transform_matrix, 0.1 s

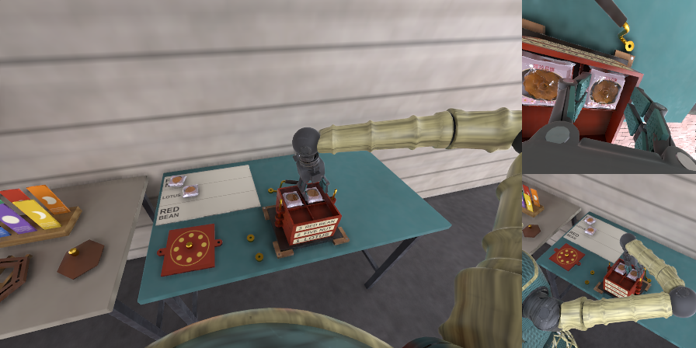R 618 -304 151, 2 -28 -96, 5 -96 28, 66. Base. Head -10 41. Camera 133 -16 695, 74 -13 -66, -17 -98 0
matrix: 0.999 0.049 0.020 0.618 0.053 -0.958 -0.280 -0.304 0.005 0.281 -0.960 0.151; gripper: 0.066
base: 0.000 0.000 0.000
head: -0.174 0.722

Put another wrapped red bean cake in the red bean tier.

matrix: 0.999 0.049 0.020 0.618 0.053 -0.960 -0.276 -0.303 0.006 0.277 -0.961 0.162
head: -0.171 0.722
